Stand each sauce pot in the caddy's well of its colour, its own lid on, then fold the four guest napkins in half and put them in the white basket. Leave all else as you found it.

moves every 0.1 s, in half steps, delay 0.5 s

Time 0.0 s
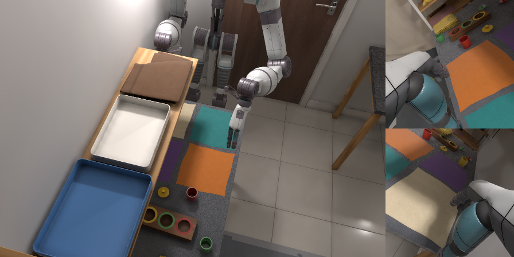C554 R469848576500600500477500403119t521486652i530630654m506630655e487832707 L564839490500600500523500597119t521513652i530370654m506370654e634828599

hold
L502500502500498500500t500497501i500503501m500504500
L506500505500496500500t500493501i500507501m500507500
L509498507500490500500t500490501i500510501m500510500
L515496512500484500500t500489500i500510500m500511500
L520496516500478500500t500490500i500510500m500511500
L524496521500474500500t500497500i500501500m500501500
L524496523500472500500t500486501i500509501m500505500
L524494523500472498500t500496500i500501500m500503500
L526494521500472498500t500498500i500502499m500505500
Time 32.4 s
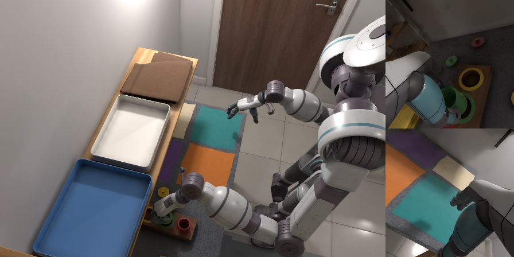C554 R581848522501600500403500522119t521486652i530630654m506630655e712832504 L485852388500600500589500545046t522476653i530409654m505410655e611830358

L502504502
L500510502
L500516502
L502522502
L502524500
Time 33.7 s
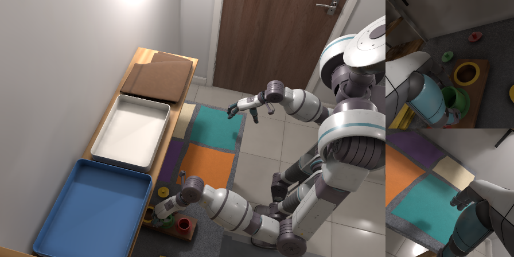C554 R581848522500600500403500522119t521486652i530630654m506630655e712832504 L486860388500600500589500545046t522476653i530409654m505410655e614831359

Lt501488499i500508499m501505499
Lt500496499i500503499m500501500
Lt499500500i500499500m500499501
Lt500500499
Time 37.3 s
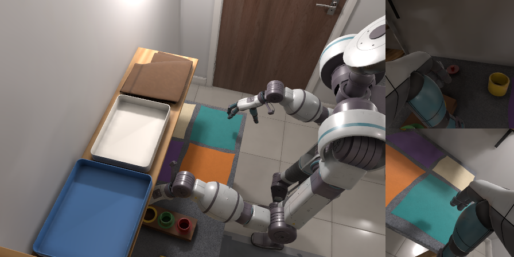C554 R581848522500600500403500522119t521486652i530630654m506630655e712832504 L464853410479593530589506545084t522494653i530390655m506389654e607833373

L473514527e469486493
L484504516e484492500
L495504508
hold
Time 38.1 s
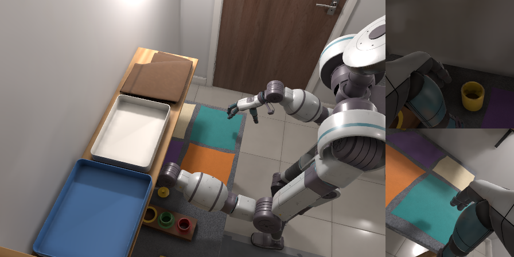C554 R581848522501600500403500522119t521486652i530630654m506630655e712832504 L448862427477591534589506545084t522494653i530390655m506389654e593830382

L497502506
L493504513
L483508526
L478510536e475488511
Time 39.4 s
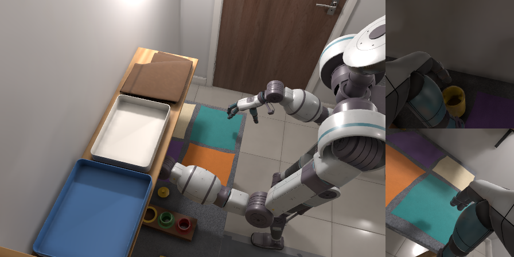C554 R581848522501600500403500522119t521486652i530630654m506630655e712832504 L442865438476591534589507545084t522494653i530390655m506389654e584826387

Lt500493500i500506500m500505500
Lt500490500i500509500m500509500
Lt500489500i500510500m500510500
Lt500489500i500511500m500511500
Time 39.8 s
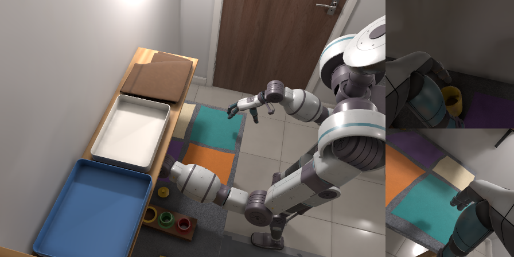C554 R581848522500600500403500522119t521486652i530630654m506630655e712832504 L441865439476591534589507545084t522494653i530390655m506389654e584826388

Lt500490500i500511500m500511500
Lt499491500i500511500m500511500
Lt499492500i500501500m500506500
Lt500498500i499502500m500498500
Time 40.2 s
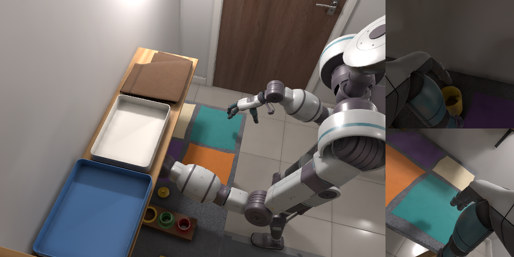C554 R581848522500600500403500522119t521486652i530630654m506630655e712832504 L441865439476591534589507545073t522488653i530395655m506394654e584826388

Lt501492498i499506498m500499499
Lt501488498i500511498m500502499
Lt501488498i500510498
Lt501485497i500513498m500506499
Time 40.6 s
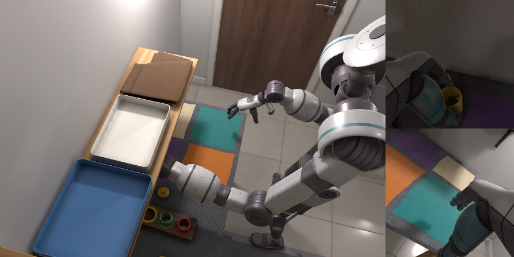C554 R581848522500600500403500522119t521486652i530630654m506630655e712832504 L441865439476591534589507545050t522477653i530407655m506406654e584826388

hold
hold
hold
L502492498
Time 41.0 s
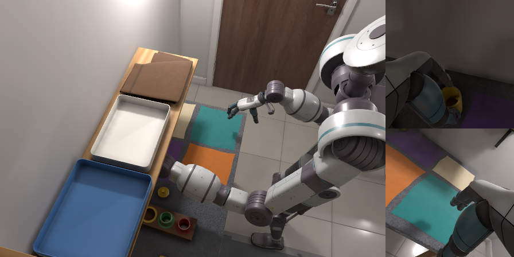C554 R581848522500600500403500522119t521486652i530630654m506630655e712832504 L441865439476591534589507545047t522475653i530408654m506408654e584826388

L507484495
L518476484
L531474471
L543478456
L552482447
L554484444e546512443
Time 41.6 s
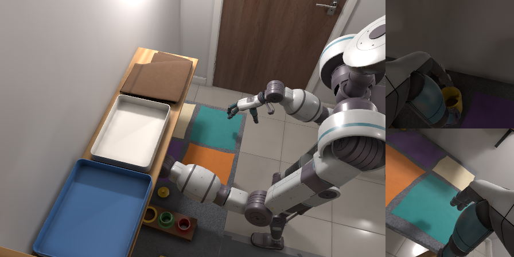C554 R581848522501600500403500522119t521486652i530630654m506630655e712832504 L441864439476591534589507545046t521475653i530409654m505410654e584826388

L552482443e544508442
L550478443e542504444
L548478443e542502446
L539482438t502484497e536498444
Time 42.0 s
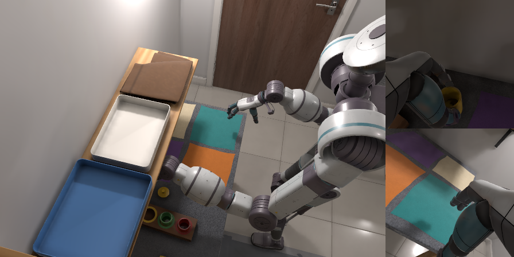C554 R581848522500600500403500522119t521486652i530630654m506630655e712832504 L447859433476591533589507545046t521476653i530409654m505410654e590828382

L530488431e530494443
L518494424e524490444
L508498422e518486448
L502504430e513486453
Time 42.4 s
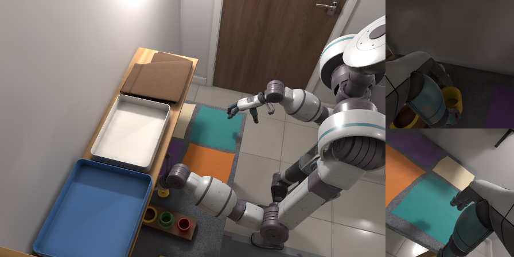C554 R581848522500600500403500522119t521486652i530630654m506630655e712832504 L459855421476591533589507545046t521476653i530409654m505410654e600830370

L498508441e510488465
L496512459e506492479
L496510477500498500500e503494488
Le502498496
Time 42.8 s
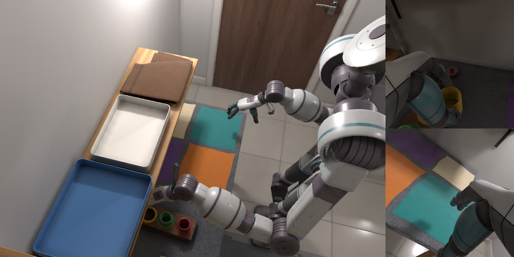C554 R581848522500600500403500522119t521486652i530630654m506630655e712832505 L466852407476591533589507545046t521476653i530409654m505410654e607829358

hold
hold
hold
L500502500
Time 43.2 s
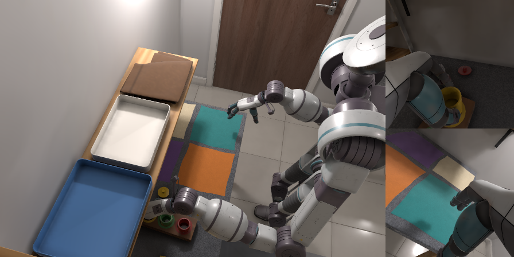C554 R581848522500600500403500522119t521486652i530630654m506630655e712832504 L466853395476591534589507545046t521476653i530409654m505410654e610827350

L500506500
L500512500
L500516502
L500520502
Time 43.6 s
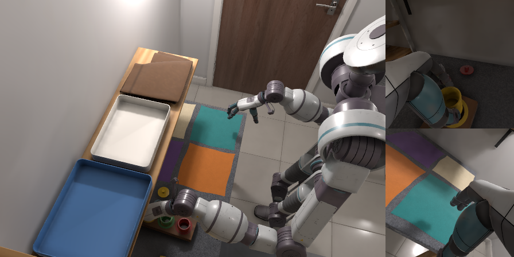C554 R581848522500600500403500522119t521486652i530630654m506630655e712832504 L465854393476591533589507545046t521476653i530409654m505410654e610827350

L500522500
L502522500t503484497
L500518500
L500512500
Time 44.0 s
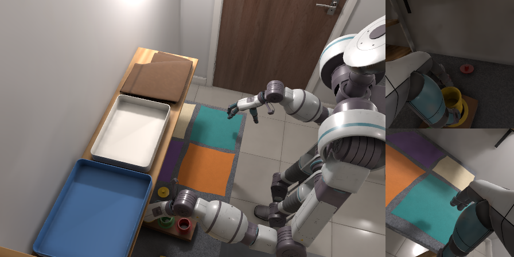C554 R581848522500600500403500522119t521486652i530630654m506630655e712832504 L465856393476591533589507545046t521476653i530409654m505410654e610827350

L500506500
hold
hold
hold
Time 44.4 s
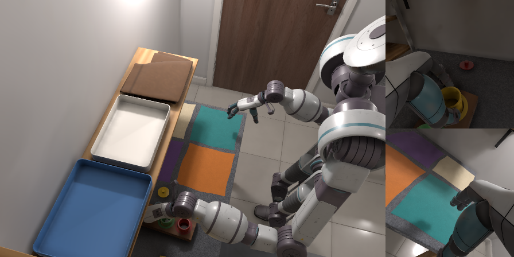C554 R581848522500600500403500522119t521486652i530630654m506630655e712832504 L466861393476591533589507545046t522476653i530409654m505410654e611828351

L500506500t500492499i499506499m500502500
Lt499500500i500501500m500501500
Lt500501500i500499500m500499500
hold
Lt500501500i500499500m500498500
Li500499500
Lt500505500i500495500m500495500
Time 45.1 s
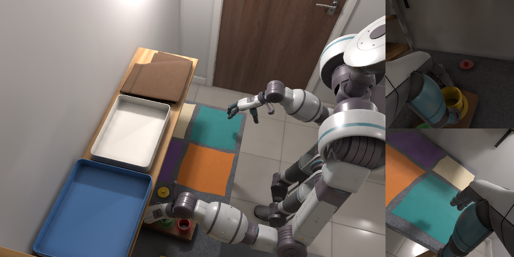C554 R581848522500600500403500522119t521486652i530630654m506630655e712832504 L465861393475591533589507545047t523476653i530408654m505410654e611828352

Lt499508500i500491500m500491500
Lt499510500i500490500m500489500
hold
hold
hold
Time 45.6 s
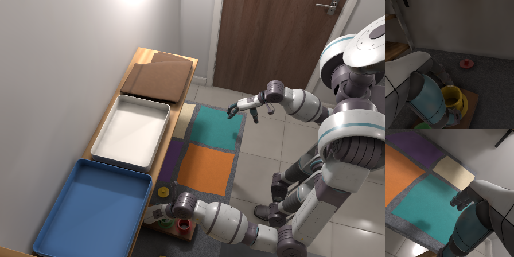C554 R581848522500600500403500522119t521486652i530630654m506630655e712832504 L465862393476591533589507545051t523478653i530406654m505408654e611828352

Li499500500
hold
hold
hold
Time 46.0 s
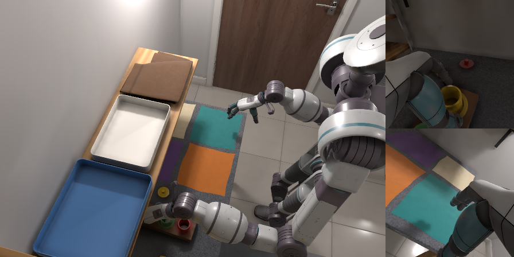C554 R581848522500600500403500522119t521486652i530630654m506630655e712832504 L465862393476591533589507546070t522487653i530396655m505397654e611828352

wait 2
L500492500
L500480500
L500462500
L502448504498500498500
L509448525491500493500
L521458551483500488500
L527474567478500484500e459500530
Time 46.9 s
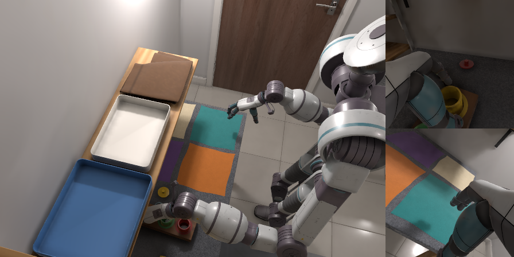C554 R581848522500600500403500522119t521486652i530630654m506630655e712832504 L465861393476591533589507546073t522489653i530395654m505396654e611828352

L527486571474500481500e450498537
L525500569472500479500e449498545
L523506565474498479500e452498549
L525516565476498481500
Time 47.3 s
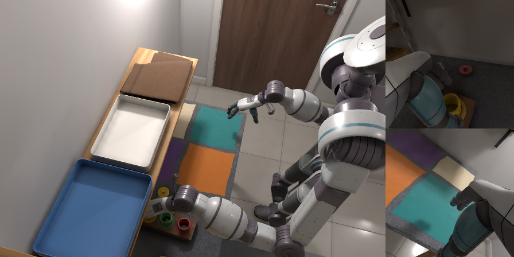C554 R581848522500600500403500522119t521486652i530630654m506630655e712832504 L467851396478593530589506545073t522489653i529395654m505396654e609827351

L529526566479500486500
L524534557489500491500
L518540542496500496500
L511532525
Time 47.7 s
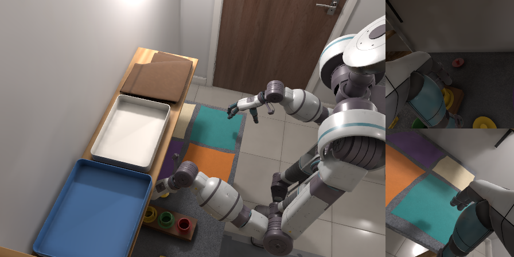C554 R581848522500600500403500522119t521486652i530630654m506630655e712832504 L473849410491599512589503545073t522489653i529395654m505396654e600827359

L506522515
L501510506
hold
hold
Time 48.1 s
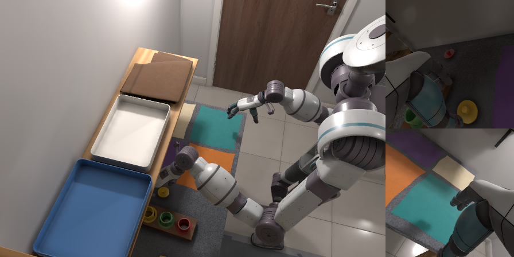C554 R581848522501600500403500522119t521486652i530630654m506630655e712832504 L479856422500600500589500546073t522489653i529395654m505396654e595828369

L500500500500502502500t500497500i500502500m501501500
L502500500500506504500t500494500i500505500m501505500
L504502498497510506500t499491500i500509500m500508500
L504504498497512508500t499489500i500510500m500511500
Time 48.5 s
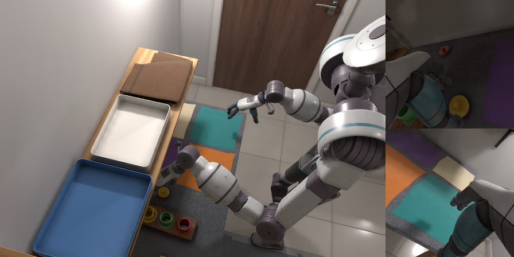C554 R581848522500600500403500522119t521486652i530630654m506630655e712832504 L480860425500600500589500545073t522489653i529395654m505396654e596829372

L504506500497514510500t500489500i500511500m500511500
L506508503497518512500t500490500i500511500m500511500
L506516501495518512500t500493500i500505500m500504500
L504526498495516510500t500498500i500504500m500504500
L502530500499512506500t500498500e513498477
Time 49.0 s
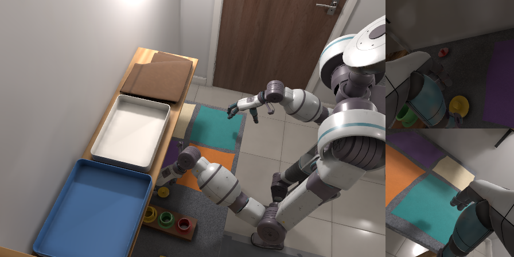C554 R581848522500600500403500522119t521486652i530630654m506630655e712832504 L480860425498600499591502542063t522484653i529400655m506400654e597829370

L502532500i500503500m500501500e509498487
L500526500t500501500i500501500
L500514502t500499500i500501500m500500501
L502508500t500494499i500504499m500502500
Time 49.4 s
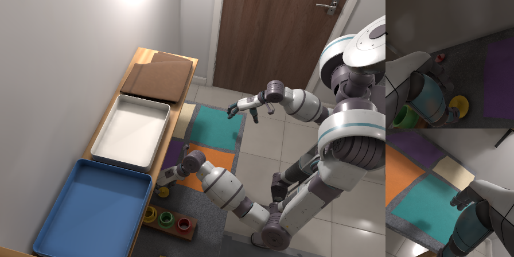C554 R581848522500600500403500522119t521486652i530630654m506630655e712832504 L481862425490599497595511530038t521471653i529413655m506413654e601829364

Lt500499500i501500500m500499500
Lm500501500
Lm500499500
L498500500
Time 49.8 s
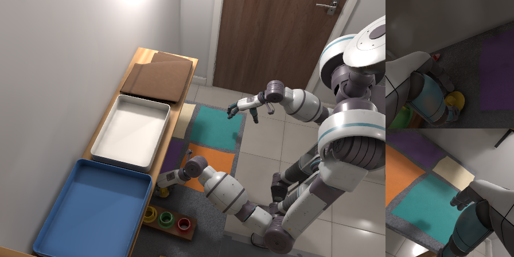C554 R581848522500600500403500522119t521486652i530630654m506630655e712832504 L481868425487599497596513525035t521470653i529415655m506414654e603829361

Lt500499500i500501500m500502500
Lt500495500i500504500m500505500
Li500505500
Lt500496500i500505500m500505500
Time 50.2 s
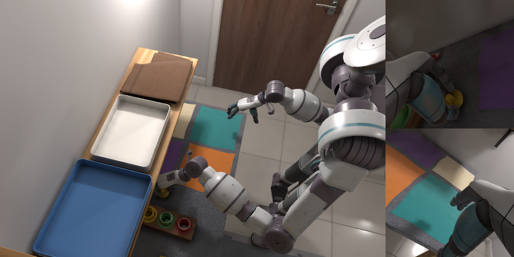C554 R581848522500600500403500522119t521486652i530630654m506630655e712832504 L481869425487599497596513525032t521468653i530417654m506414654e604829362

Lt500496500i500505500m500505500
Li500505500m500505500
Lt500496500i500505500m500505500
Lt500496500i500505500m500505500
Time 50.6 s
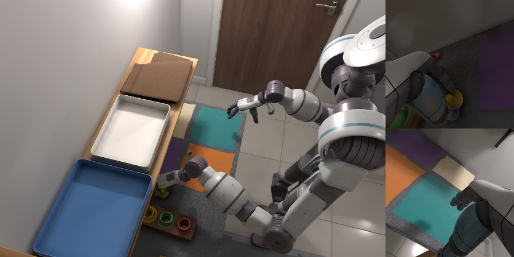C554 R581848522500600500403500522119t521486652i530630654m506630655e712832504 L481869425487599497596513525031t521468653i530417655m506416654e604829362

Lt500501500i499500500m500505500
Lt500497499i499502499m500500499
Lt501492498i499504499m500500499
Lt501488497i500506498m500501499
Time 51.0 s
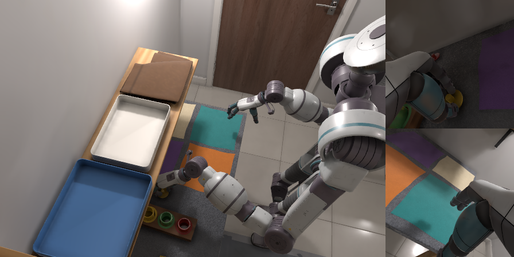C554 R581848522500600500403500522119t521486652i530630654m506630655e712832504 L481869425487599497596513526020t521463653i530423655m506423654e604829362

Lt501489497
Lt501492498
Lt500499500i500501500
Lt500499500i500502500m500502499
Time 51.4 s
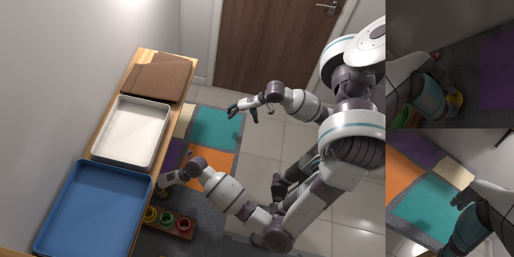C554 R581848522500600500403500522119t521486652i530630654m506630655e712832504 L481869425487599497596513526017t521463653i530426655m506427655e604829362

Lt500498500
Lt500497499i500503499m500503499
Li500502499
Lt500498499m500502499
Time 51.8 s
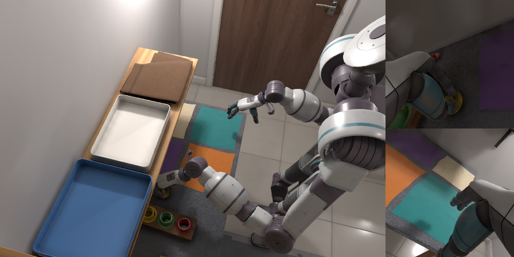C554 R581848522500600500403500522119t521486652i530630654m506630655e712832504 L481869425487599497596513526006t522455651i530430653m506427654e604829362

hold
hold
L500494500
L500484498
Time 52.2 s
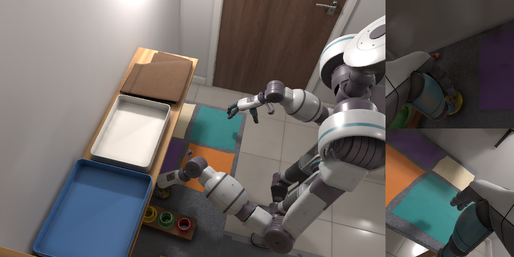C554 R581848522500600500403500522119t521486652i530630654m506630655e712832504 L481869425487599497596513526006t522455652i530430654m506427654e604829362

L500466496
L501450494
L498442486t500497500i500502500m501502500
L495440475t500495499i500503499m501503499e484486476
L490444461t500494499e486482466
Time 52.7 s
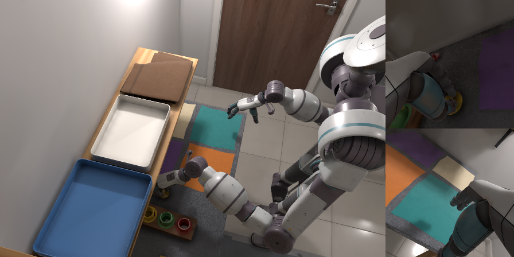C554 R581848522501600500403500522119t521486652i530630654m506630655e712832504 L481868425487599497596513525006t522455651i530431653m505428653e604829362

L487452448t500493498i500504499e488482462
L486470440500500500500m500504499e496482459
L485486434e503482458
L481492432e503482458
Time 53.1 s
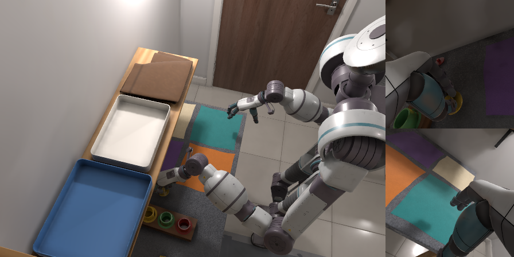C554 R581848522500600500403500522119t521486652i530630654m506630655e712832504 L481859423487599497596514525006t522455652i530431653m506428654e602828360

L481498434t500493498i499504499m500505498e504482460
L483504438t499496500i499501500m500504499e504484464
L482498448e503484470
L488502462t500495499i500502499
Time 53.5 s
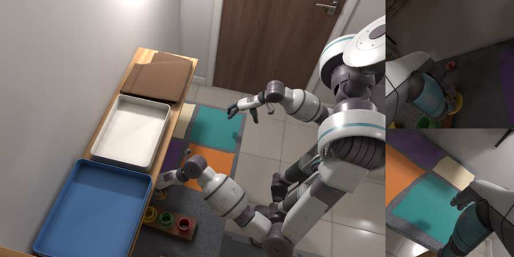C554 R581848522501600500403500522119t521486652i530630654m506630655e712832504 L479849413487599497596514525005t522455652i530432653m506428654e600824352

L492498477t500494498i500503499m500504498
hold
hold
L500500500
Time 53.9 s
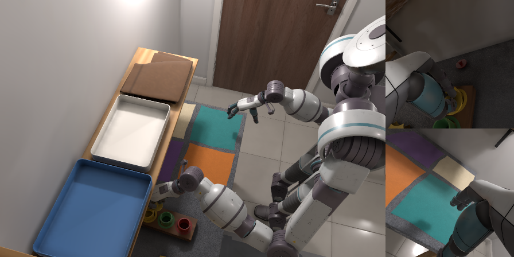C554 R581848522500600500403500522119t521486652i530630654m506630655e712832504 L475848399487599497596514525004t522455652i530432654m506428654e601820344

hold
hold
L496500502
L490500503
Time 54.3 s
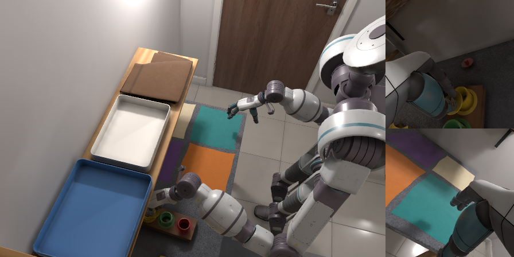C554 R581848522500600500403500522119t521486652i530630654m506630655e712832504 L473848393487599497596514525004t522455652i530432654m505429654e601819340

L479504504
L471508505
L471512507
L475516505
L483516504
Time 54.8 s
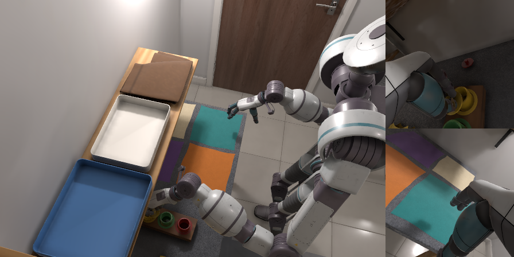C554 R581848522500600500403500522119t521486652i530630654m506630655e712832504 L473848393487599497596514525004t522455652i530432654m505429654e601819341

L492512503
L498508502
L500508500
L500510500
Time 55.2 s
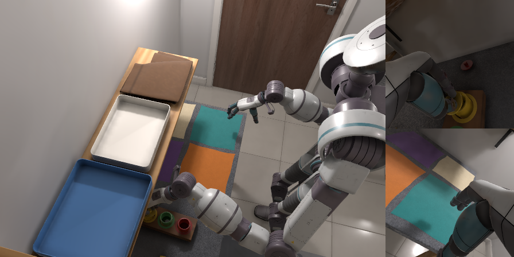C554 R581848522500600500403500522119t521486652i530630654m506630655e712832504 L467850394487599497596514525004t522455652i530432654m505429654e597819344

L500510500t499494498m501505498
L500510500
L500512498t499493498i500503499
L500512498t499491498i500504499
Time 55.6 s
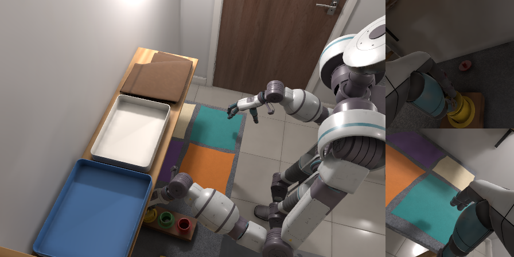C554 R581848522500600500403500522119t521486652i530630654m506630655e712832504 L465853395487599497596514525004t522455652i530432654m505429654e596819346

Lt499490497m500506498
Li500505498
hold
Lt499492498m501508497
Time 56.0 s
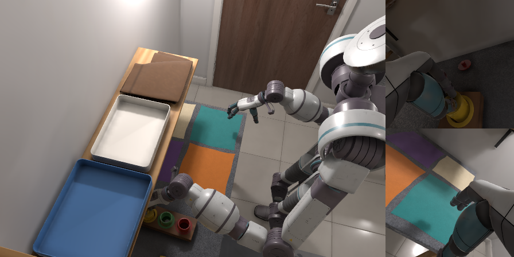C554 R581848522500600500403500522119t521486652i530630654m506630655e712832504 L465854395486599497596514525004t522455652i530433654m506429654e596820346

L500514500
L500516500
L500520498
L498522498
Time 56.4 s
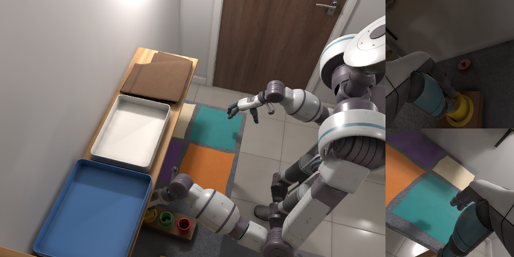C554 R581848522501600500403500522119t521486652i530630654m506630655e712832504 L465854395487599497596514525002t522453652i530433654m505428655e597820346

L498524498t501492497i499505498m501507497
L500526500
hold
L498526500
hold
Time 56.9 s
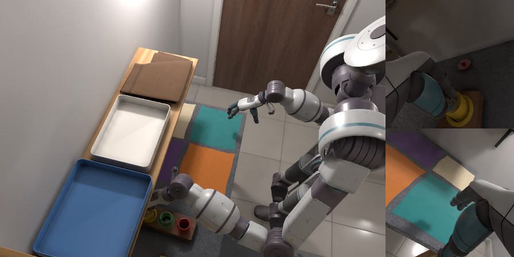C554 R581848522500600500403500522119t521486652i530630654m506630655e712832504 L465854395486599497596514525002t522453652i530434653m505428655e597820346

hold
hold
hold
hold
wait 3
